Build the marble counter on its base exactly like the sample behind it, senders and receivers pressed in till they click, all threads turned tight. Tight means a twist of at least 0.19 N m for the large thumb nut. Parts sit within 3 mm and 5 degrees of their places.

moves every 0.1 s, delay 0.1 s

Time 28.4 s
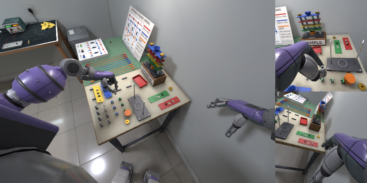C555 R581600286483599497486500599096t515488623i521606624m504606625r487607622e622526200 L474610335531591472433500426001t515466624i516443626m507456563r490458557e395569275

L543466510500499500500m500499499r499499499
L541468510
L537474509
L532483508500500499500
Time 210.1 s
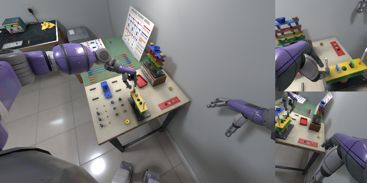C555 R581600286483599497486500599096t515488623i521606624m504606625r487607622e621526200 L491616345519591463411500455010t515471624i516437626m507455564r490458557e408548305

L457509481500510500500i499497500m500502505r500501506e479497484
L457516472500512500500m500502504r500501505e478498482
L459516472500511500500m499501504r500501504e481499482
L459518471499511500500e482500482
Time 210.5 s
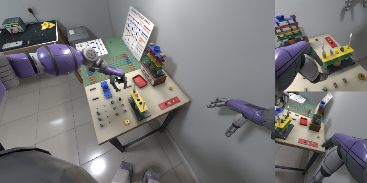C555 R581600286483598497486500599096t515488623i521606624m504606625r487607622e622526200 L473619337513591460405500468013t515473624i515433626m507458571r490460564e400547298

L458517471499511500500m500499502e484498482
L459519471499512500500
L458517472500512500500m500499502
L459522471499511501500
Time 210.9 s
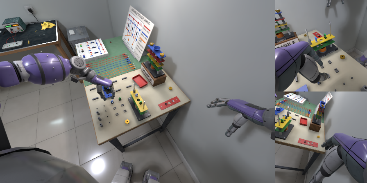C555 R581600287483599497486500599096t515488623i521606624m504606625r487607622e622526200 L456626326507591459401500484014t515473624i515432626m507457573r490460566e393547291

L464524475499509500500
L474528482500507500500
L486529490500504500500
L495524496500502501500
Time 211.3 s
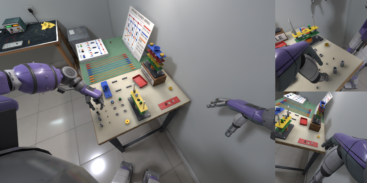C555 R581600286483599497486500599096t515488623i521606624m504606625r487607622e622526200 L442637316502591458400500495014t515473624i515432626m506457574r490460566e392550288

L499518499
L500510500
hold
hold
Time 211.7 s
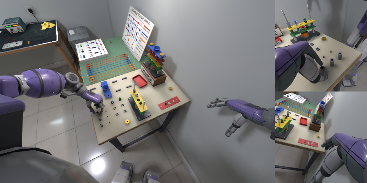C555 R581600286483599497486500599096t515488623i521606624m504606625r487607622e622526200 L441643316501591458400499496014t515473624i515432626m506457574r490460566e394553288

hold
L501500501t500495500i501506500
L501501501500501499500
Lt500495500i501507500
Lt500496500i500506500
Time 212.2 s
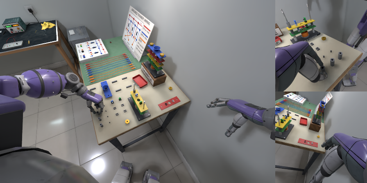C555 R581600286483599497486500599096t515488623i521606624m504606625r487607622e622526200 L441644316501591458400500497007t515469624i516438626m506457574r490460566e394553289

L500500500500499500500t500496500i500506500
Lt500496500i501507500
L500500500t500498499i501504498
Lt500494498i501509497m500500499r500500499
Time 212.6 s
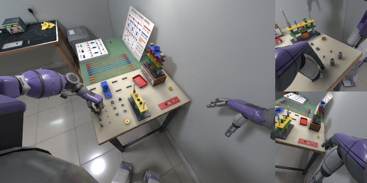C555 R581600286483599497486500599096t515488623i521606624m504606625r487607622e622526200 L442644316502591458400500496002t515467625i516442627m506457574r490460566e394553289

Lt501488496i502512495m500500497r500500497
Lt501486495i502513495
L500498500i502513495m500500497r500500497
L501488500t502487496m500500497r500500497
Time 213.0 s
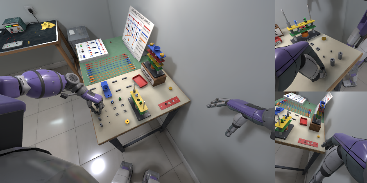C555 R581600286483598497486500599096t515488623i521606624m504606625r487607622e622526200 L442644316502591458400500496001t515466624i516443626m506457571r490460563e394553289

L505476500m500500497
L518466500m500500497r500500497e491481499
L532464499500499500500e495483502
L543466499499498500500m500500497r500499497e499488505
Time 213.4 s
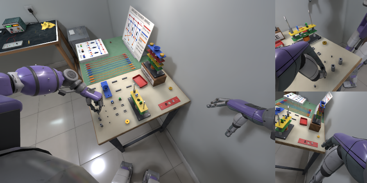C555 R581600286483599497486500599096t515488623i521606624m504606625r487607622e622526200 L447633316501591458400500496001t515466624i516443626m506456568r490460559e391547288

L547468499500497500500
L549472498m500500497
L549470499500498499500r500499499
L548471499499497499500
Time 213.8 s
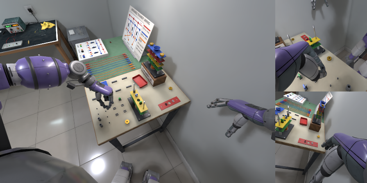C555 R581599286483599497486500599096t515488623i521606624m504606625r487607622e622525200 L466620315502591458400500493001t515466624i516443626m507456565r490459557e393545292

L549471499m500499498r500499499
L550471499500498500500
L549471499500497500500e520496521
L549471499500497499500e522495522
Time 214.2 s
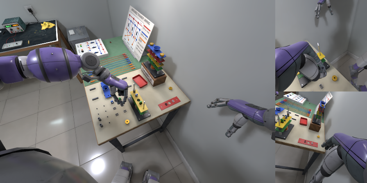C555 R581599286483599497486500599096t515488623i521606624m504606625r487607622e622526200 L486608314504591458401500490002t515466624i516443626m507455563r490458556e400545299

L547474499500497499500e525496522
L543480498
L536486499500498500500
L522500499
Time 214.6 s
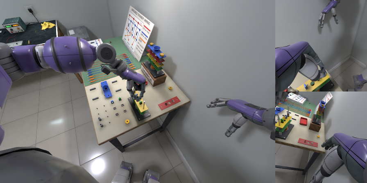C555 R581600287483599497486500599096t515488623i521606624m504606625r487607622e622526200 L505599313506590458401500487002t515466624i516443626m507455563r490458556e411544308

L509510500
L501510500
L500504500
hold
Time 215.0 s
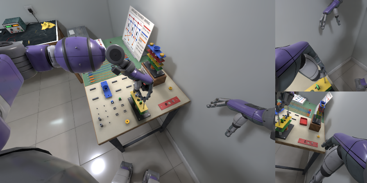C555 R581600286483599497486500599096t515488623i521606624m504606625r487607622e622526200 L509601313506590458401500486002t515466624i516443626m507455563r490458556e413546309

hold
L500501500501500500500
hold
L500503501501500500500
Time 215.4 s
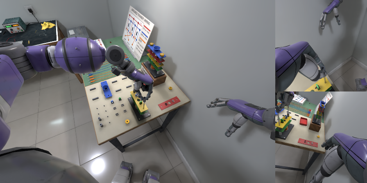C555 R581600286483599497486500599096t515488623i521606624m504606625r487607622e622526200 L509601313506591458401500486002t515466624i516443626m507455563r490458556e413546309

L500504501
L500506500
L500506500
L500505500
